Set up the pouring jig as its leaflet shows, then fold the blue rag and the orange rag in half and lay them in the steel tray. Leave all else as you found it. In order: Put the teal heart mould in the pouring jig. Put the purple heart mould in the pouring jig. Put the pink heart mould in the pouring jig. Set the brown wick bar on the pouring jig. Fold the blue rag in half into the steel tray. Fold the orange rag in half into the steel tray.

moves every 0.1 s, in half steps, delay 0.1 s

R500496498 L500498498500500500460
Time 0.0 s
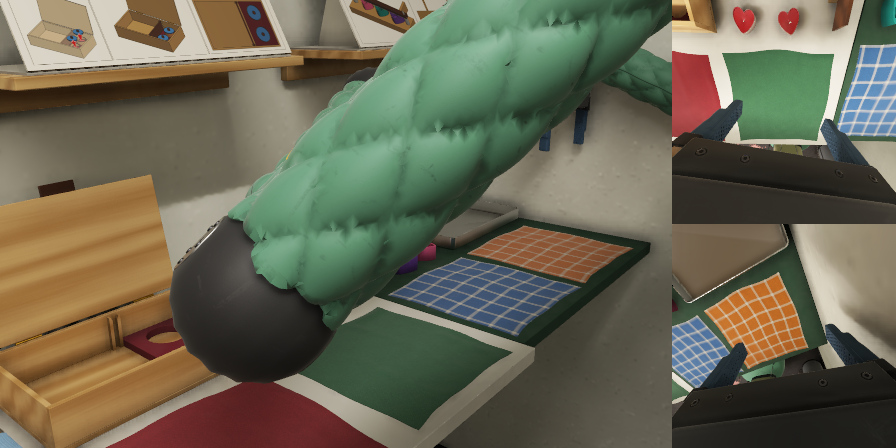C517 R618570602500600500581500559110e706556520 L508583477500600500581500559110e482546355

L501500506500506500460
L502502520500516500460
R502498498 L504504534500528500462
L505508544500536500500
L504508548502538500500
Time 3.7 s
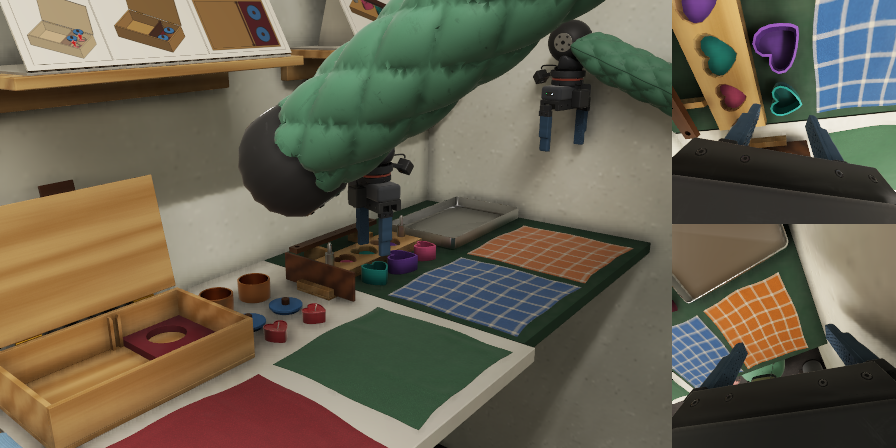C517 R618570602500600500581500559110e706556520 L512604540500600500547500412064e486535416

hold
L506504497502492500500
L512516497502484500500
L512532497500486500500
L506540497
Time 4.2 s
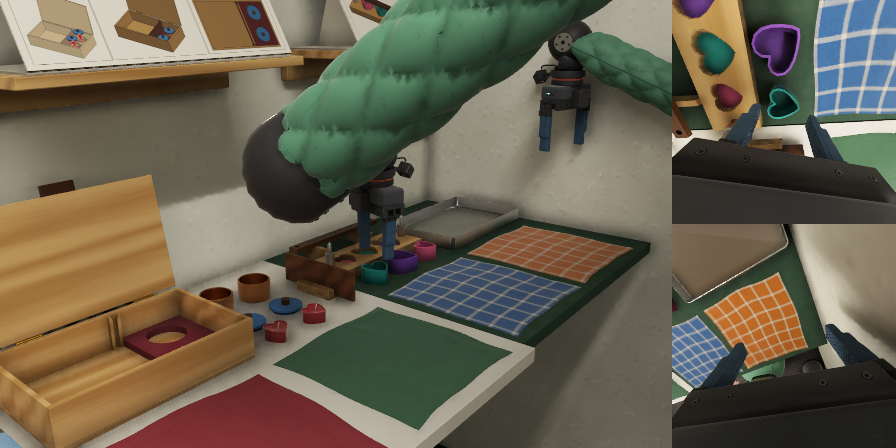C517 R618570602500600500581500559110e706556520 L514608540500600500554500416064e488538416

L500542498500498500500
L500538496500498500491
L500522498e512502515
L500506498502500500478
hold
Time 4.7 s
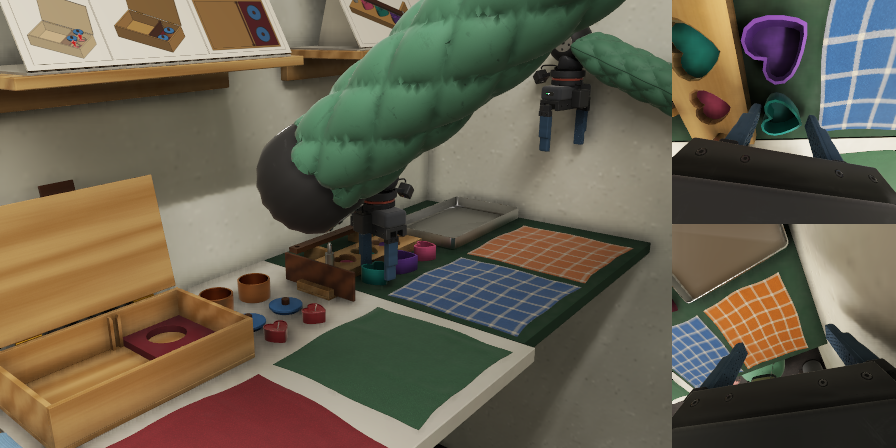C517 R618570602500600500581500559110e706556520 L514616540500600500555500416049e490540417

hold
hold
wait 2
L500470498
L500444502500498500500
L495436525500492500500
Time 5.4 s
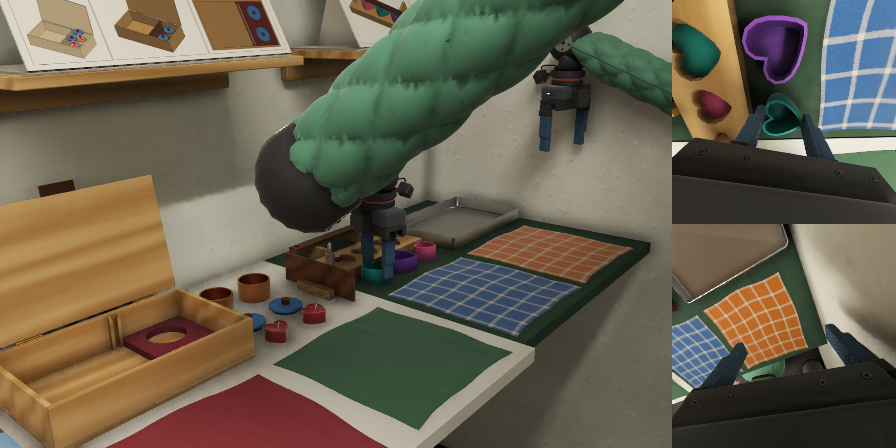C517 R618570602500600500581500559110e706556520 L514613540500600501555501417049e488538417

L494450553500486500500
L491468580500480500500
L489486594500478500500
L489496596500476500500
L490498590500476502500
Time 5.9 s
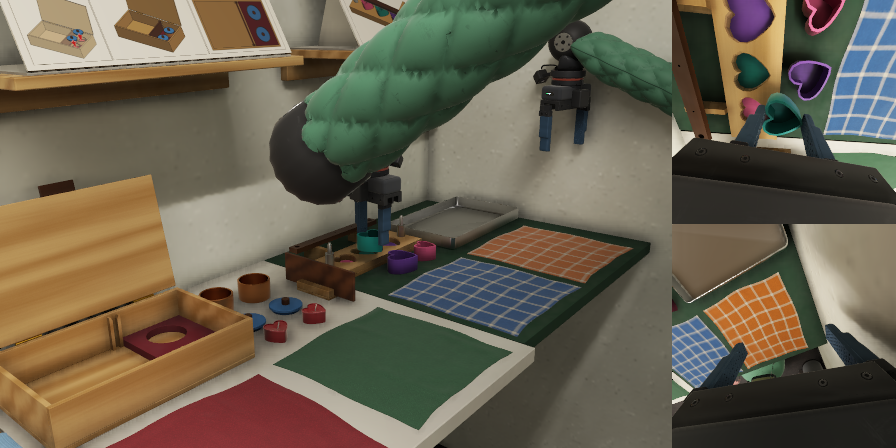C517 R618570602500600500581500559110e706556520 L512604558501600500567499426049e497534435

L493512557502484502500
L496522531502492502500
L497522506
L498510498
L498504496
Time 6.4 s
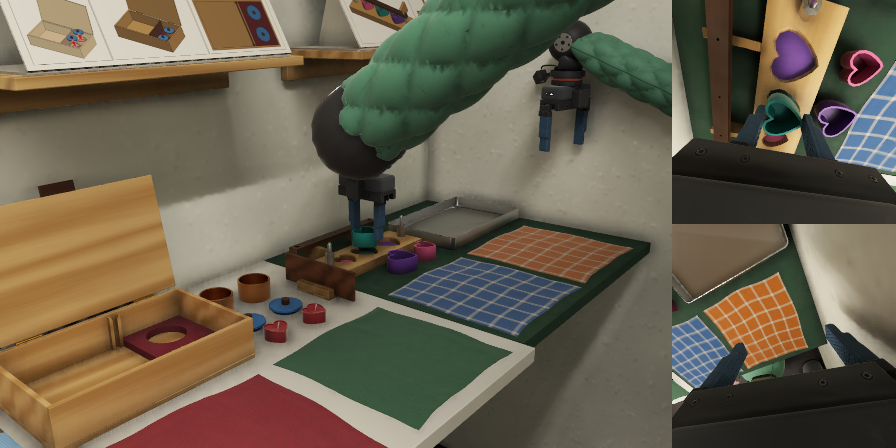C517 R618570602500600500581500559110e706556520 L511609570500600500574500433049e504532444

L500502498
hold
hold
hold
L500496496
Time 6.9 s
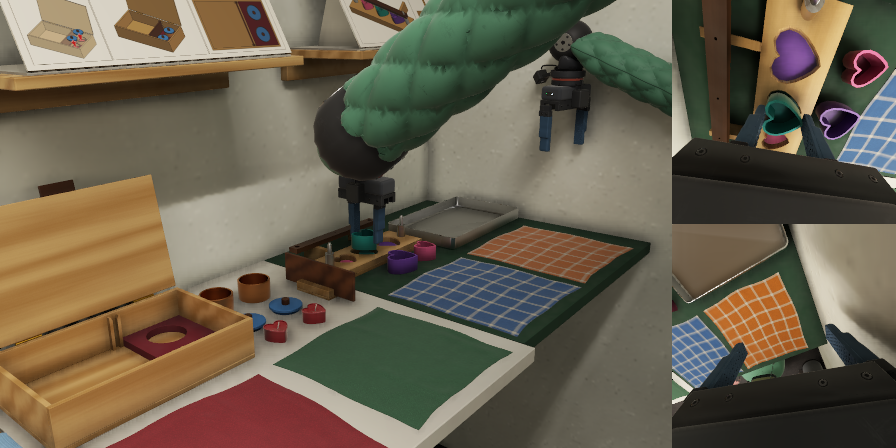C517 R618570602500600500581500559110e706556520 L511610570500600500574500433049e505532444

hold
hold
L499500494
L497504492
L497510492
L500512496
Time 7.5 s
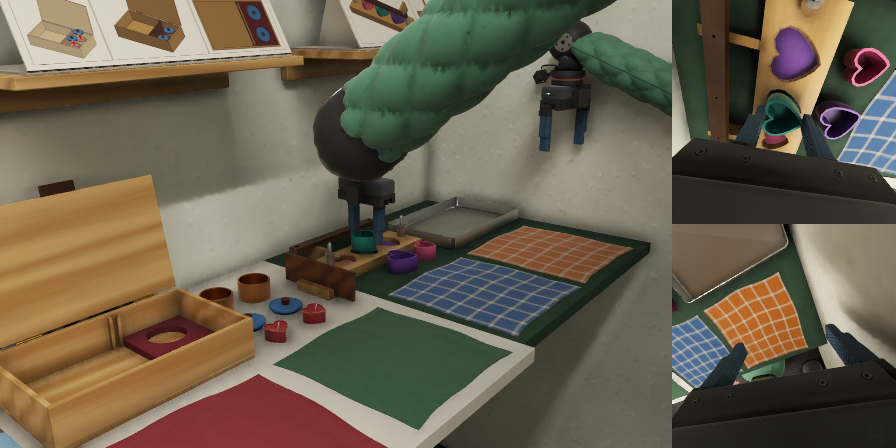C517 R618570602500600500581500559110e706556520 L510611569500600500574500433049e505533443

L502516498
L500514496
L500508496
hold
hold
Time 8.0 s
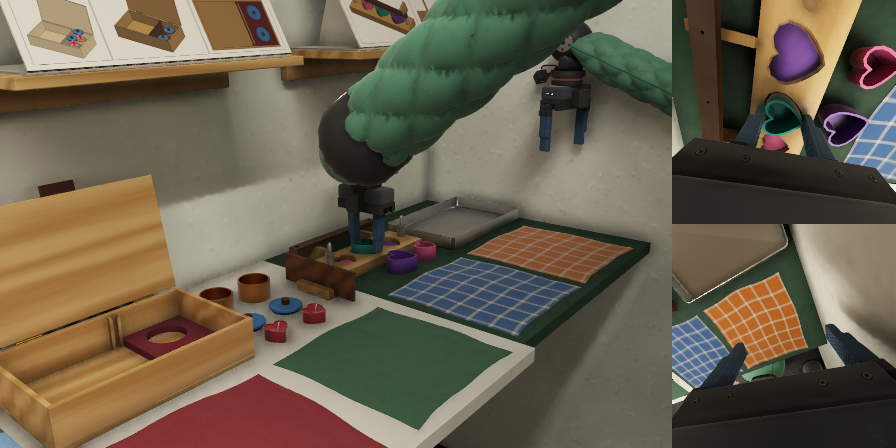C517 R618570602500600500581500559110e706556520 L510614569500600500574500433049e506534444

L500498496500500500513
hold
hold
hold
L502480498500498500509
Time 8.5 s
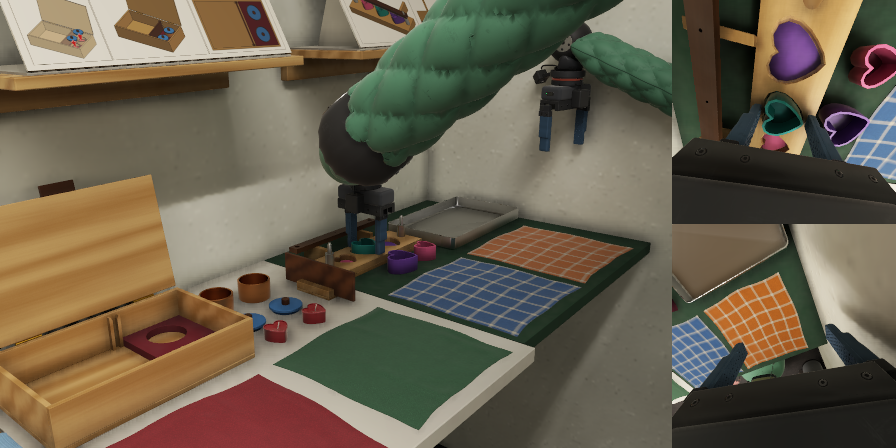C517 R618570602500600500581500559110e706556520 L510615569500600500574500433062e506534444

L504454496500496500500e495482513
L511446487500488500500
L523462475500476500500
L534486468500466500500
L536494468500462500500
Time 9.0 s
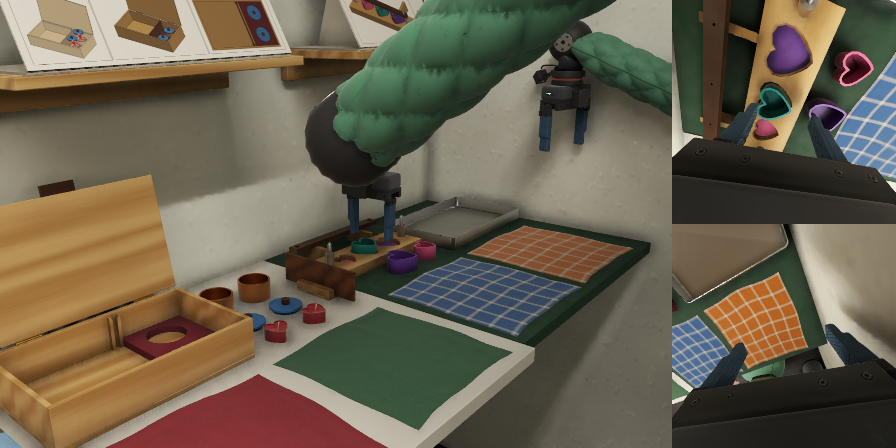C517 R618570602500600500581500559110e706557520 L515606566500600500584501446071e502535439

L536498468500462498500
L536500468500462498500
L534498468500462500500
L536500468500464500500
L529502472500470500500
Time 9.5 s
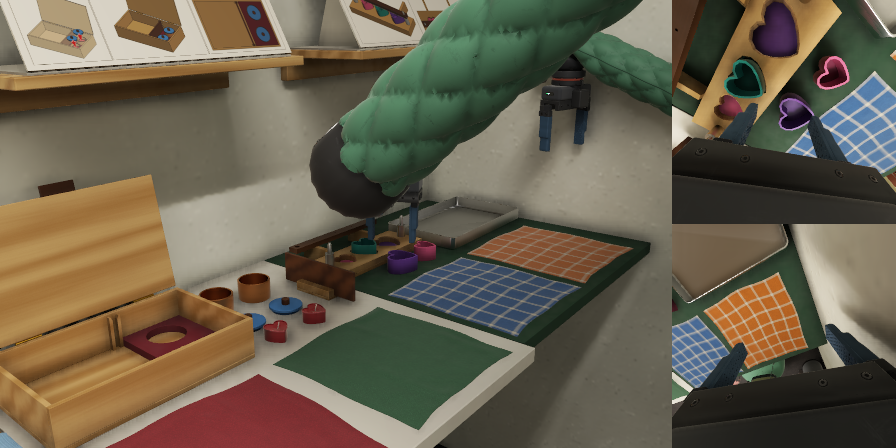C517 R618570602500600500581500559110e706556520 L523606558500600500597500474071e503541433

L524508477500476500500
L513508486500486500500
L507508493500494498500
hold
L500500498500500500500
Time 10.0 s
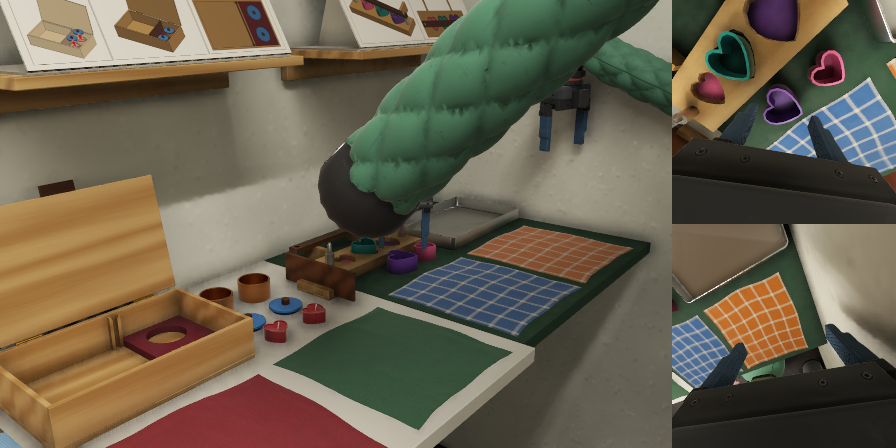C517 R618570602500600500581500559110e706556520 L528609555500600500599500489071e506546430

hold
L500496496
hold
L500504498
L500520498500502500500
L502532498
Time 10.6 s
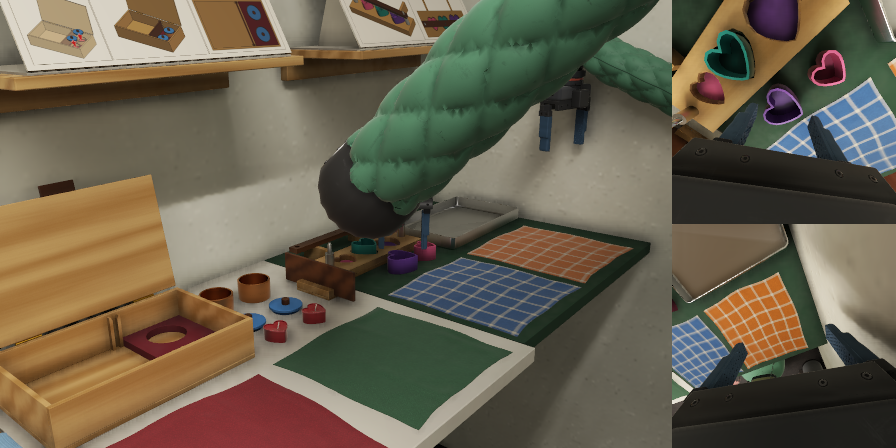C517 R618570602500600500581500559110e706556520 L527609555500600500599500489071e506546430

L500532498
L500522500500502500491
L500510498
L500500496502500500478
hold
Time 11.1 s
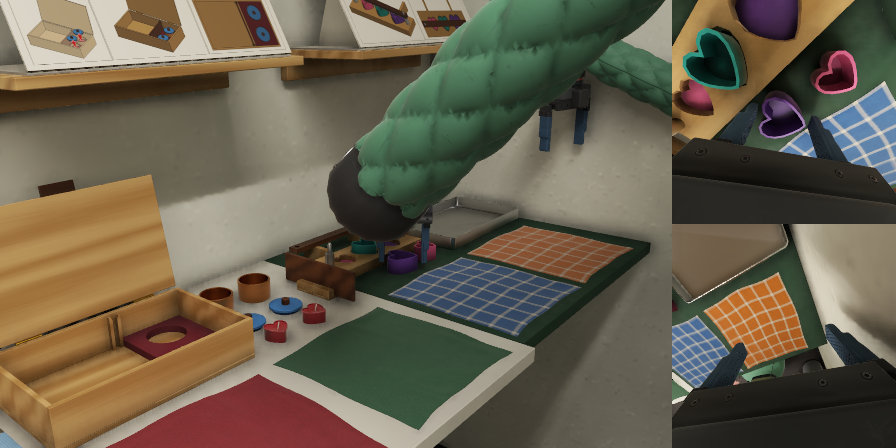C517 R618570602500600500581500559110e706556520 L528616555500600500599500487057e508548430

hold
hold
hold
hold
L500472498e496486517
L500448500
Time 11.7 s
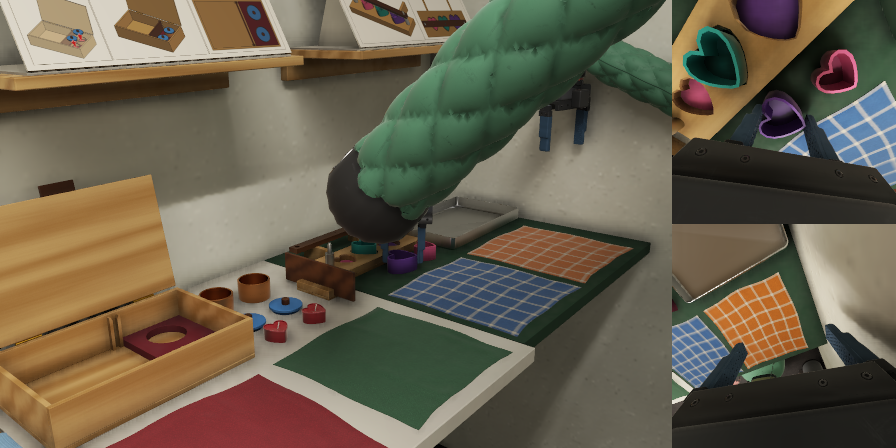C517 R618570602500600500581500559110e706557520 L528616555500600500599500488056e507547430

L495436513500510500500
L495444529500520500500
L491464543500528500500
L490486550500532500500
L490494552500534500500
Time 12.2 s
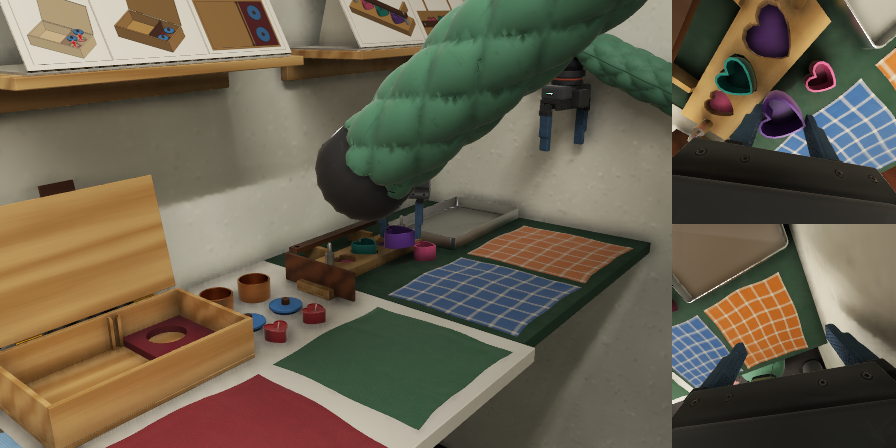C517 R618570602500600500581500559110e706557520 L527605561500600500597500476056e505541435

L490494552500536500500
L490496550502536500500
L489496548502534502500
L489496548502532502500
L493498543500530500500
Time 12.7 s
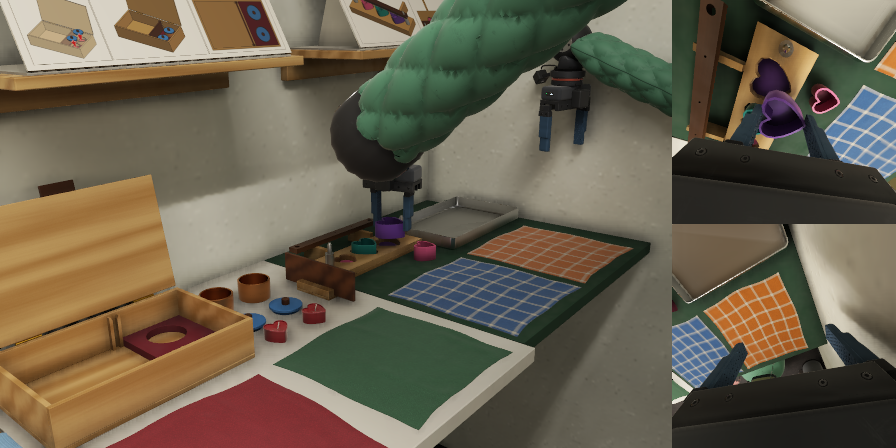C517 R618570602500600500581500559110e706557520 L523605576500600500583500444056e511531451

L494512531500522500500
L496522517502514500500
L498520504
L498508500
L500502496
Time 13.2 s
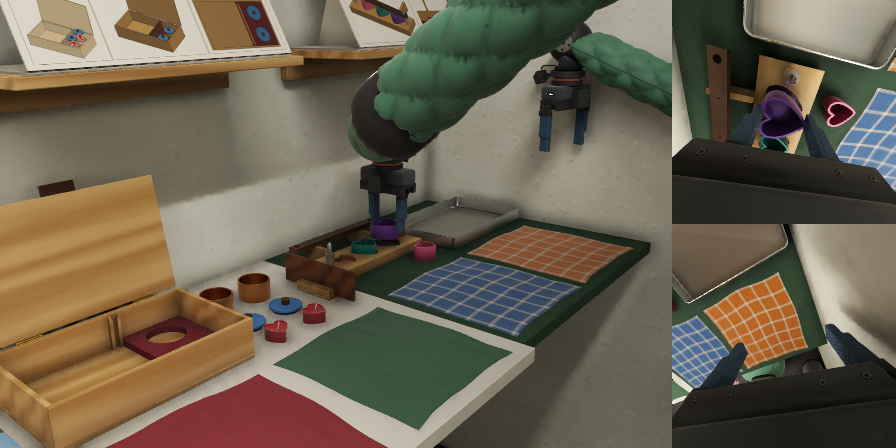C517 R618570602500600500581500559110e706557520 L522609583501600500574500433056e516529457

L500500496
hold
hold
hold
L502500496
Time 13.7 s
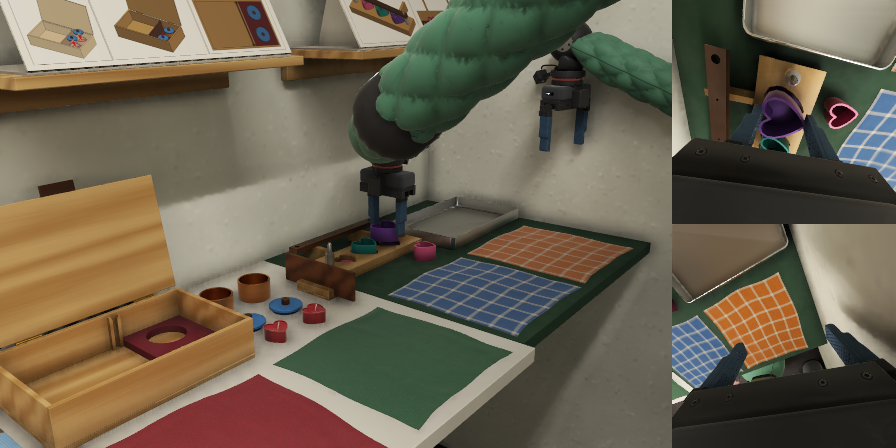C517 R618570602500600500581500559110e706557520 L522610583501600500574500433056e517529457

L502504496
L502510496
L500512496
L500514496
L500514496
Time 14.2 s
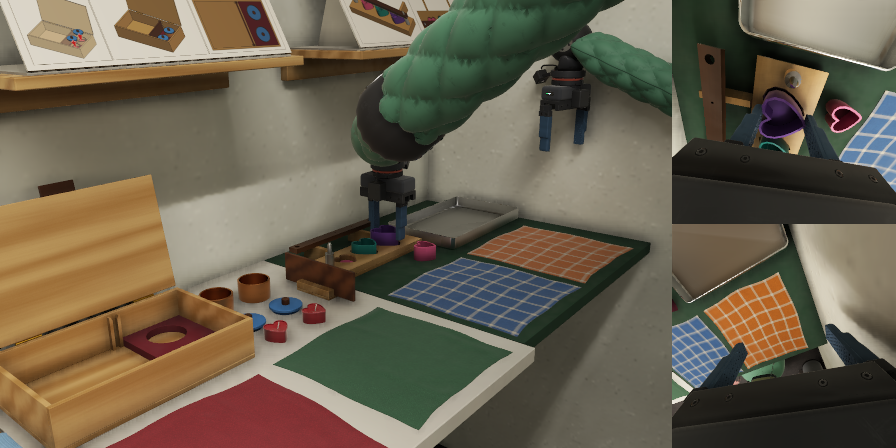C517 R618570602500600500581500559110e706557520 L522613583501600501574500433056e518530457

hold
L500500496
hold
hold
L500496496500500500513
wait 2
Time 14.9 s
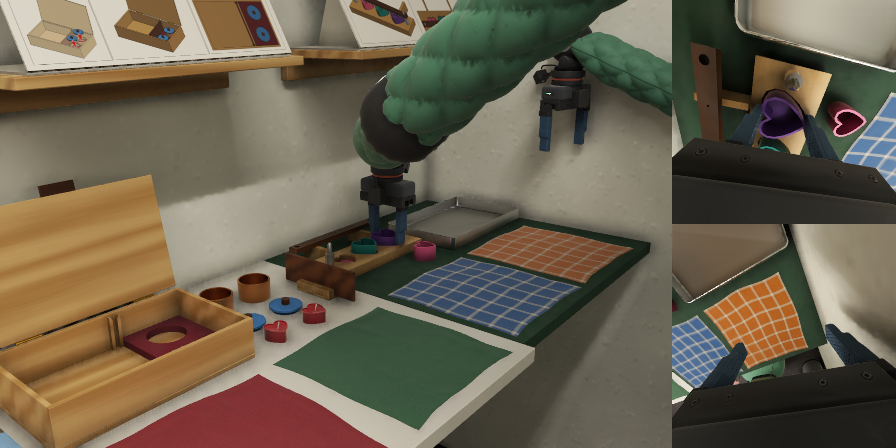C517 R618570602500600500581500559110e706557520 L522614583500600501574500433056e519530458

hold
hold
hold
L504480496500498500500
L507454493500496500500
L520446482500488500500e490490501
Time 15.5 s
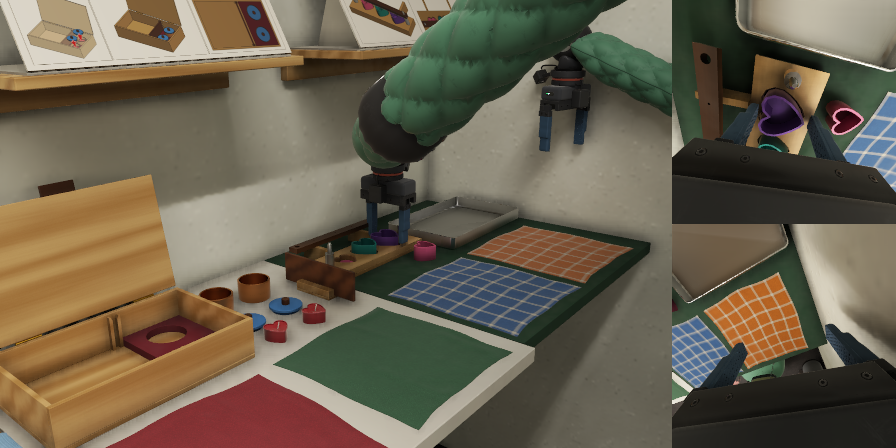C517 R618570602500600500581500559110e706557520 L523611582500600500575500434069e517530457

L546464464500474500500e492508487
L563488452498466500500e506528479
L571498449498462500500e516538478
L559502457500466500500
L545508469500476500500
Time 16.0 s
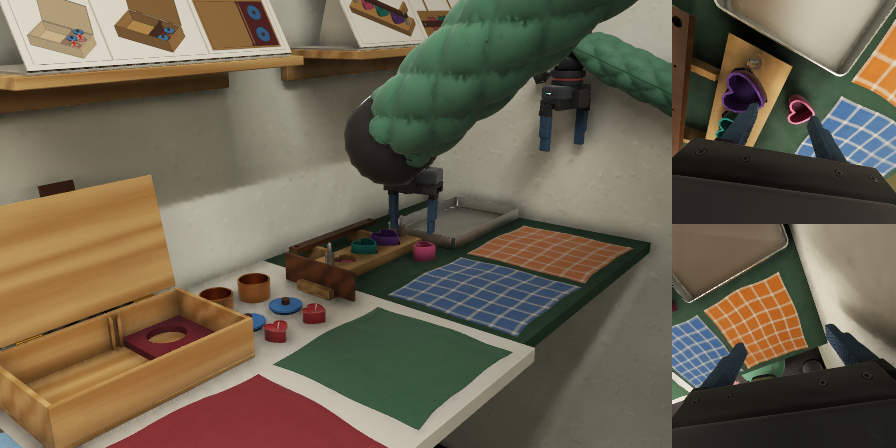C517 R618570602500600500581500559110e706557520 L536607573499600500589500455069e514536449

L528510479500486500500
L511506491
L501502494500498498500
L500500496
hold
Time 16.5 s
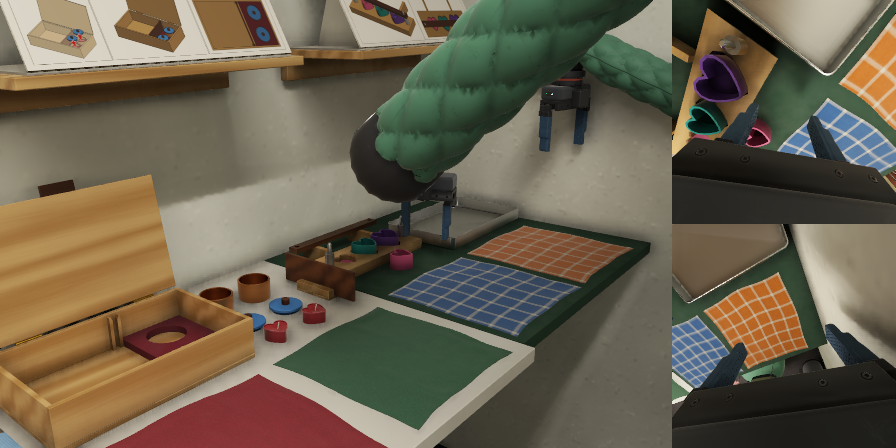C517 R618570602500600500581500559110e706557520 L541609570500600500593500463069e515540446

hold
hold
hold
L482498482500502500480
L464500466500504500500
L450504453500506500500
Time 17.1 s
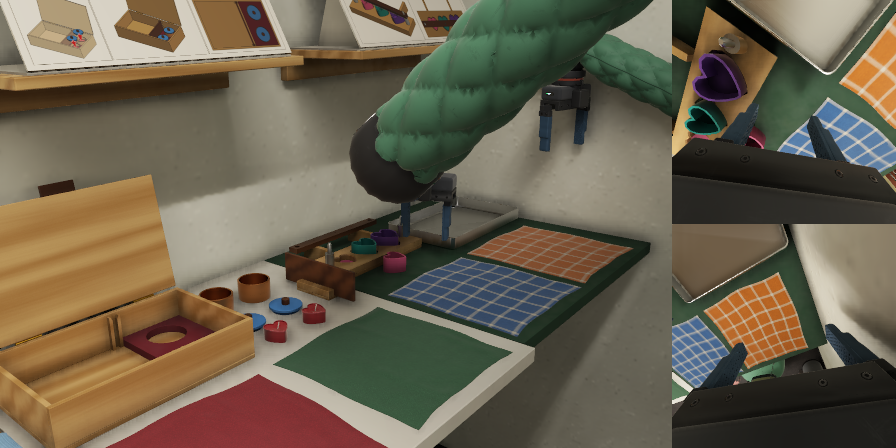C517 R618570602500600500581500559110e706557520 L540609569500600500593500463069e514540445

L452504453500508500500
L452508455500506500500
L462512464500506500500
L479524476
L493530489
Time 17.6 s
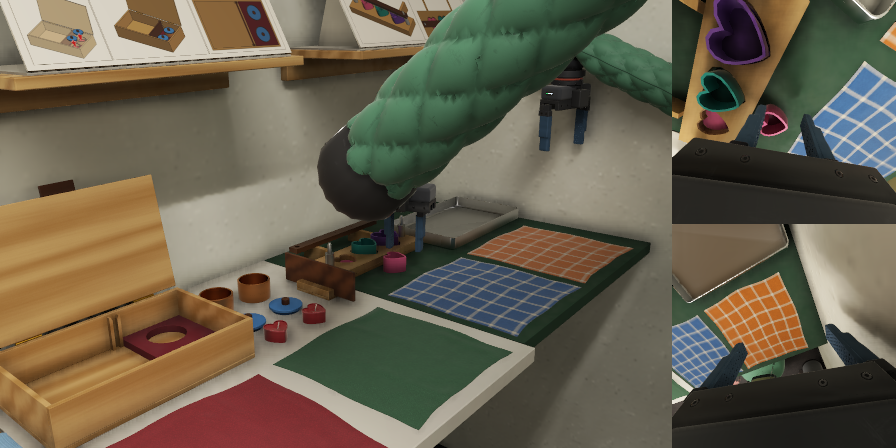C517 R618570602500600500581500559110e706557520 L527612558500600500590500457049e505543433

L500522496500500500497
L502522496498500498485
hold
L507522491498500496500
L507522491
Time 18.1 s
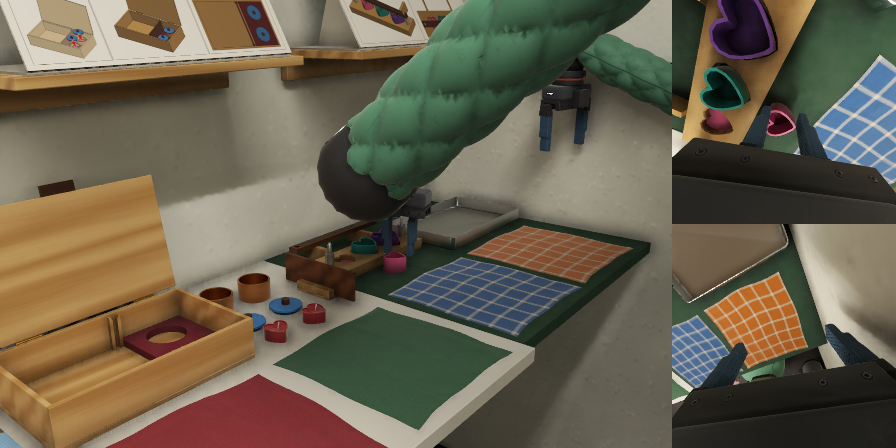C517 R618570602500600500581500559110e705556520 L526613558498600500590502457036e505542434

hold
hold
hold
hold
L507508491
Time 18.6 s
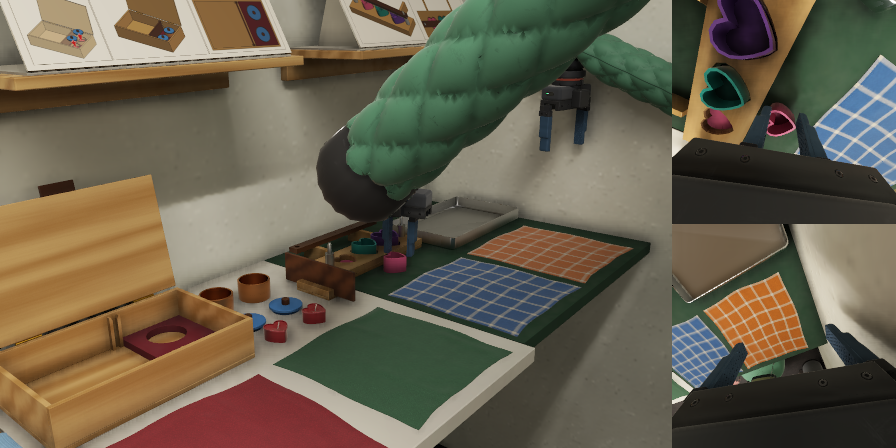C517 R618570602500600500581500559110e705556520 L526613558497600501590503457036e505542434

L507496491e503494512
L507486493
L503478494500498496522
L492474487500494498500
L481480478500492498500
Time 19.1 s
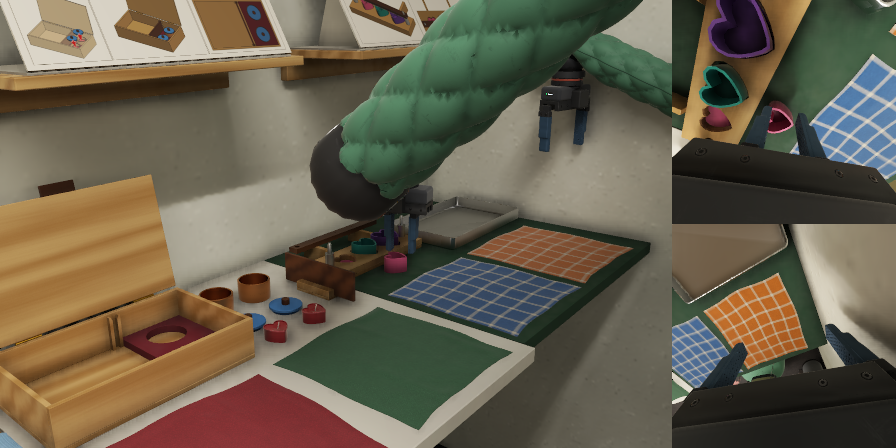C517 R618570602500600500581500559110e706557520 L526610557499600500591501459053e503542432

L484490482500494498500
L493498491
hold
hold
L500498498
